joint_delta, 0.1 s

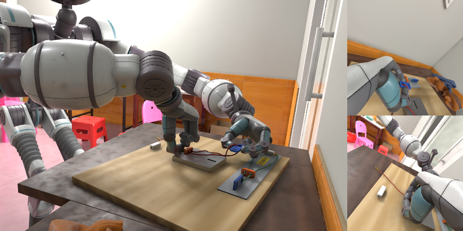R joints 115 35 -79 82 112 -64 -51, 813 -25 807, 0 9 -100, -2 100 9, 0, tips 24 49 134, 27 66 136, 9 54 92. L joints 101 40 -72 81 107 -19 38, 946 40 831, 3 -93 -37, -100 -3 0, 7, tips 24 -37 134, 27 -74 136, 9 -56 79. Torso joints 270. Base. Camera 1256 -577 1078, -63 74 -24, 75 66 6

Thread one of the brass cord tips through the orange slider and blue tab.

R500500500500500500500501t501502498i500497498m500500500 L500500499501499501501493t501493498i501506497m500500500 B500500500
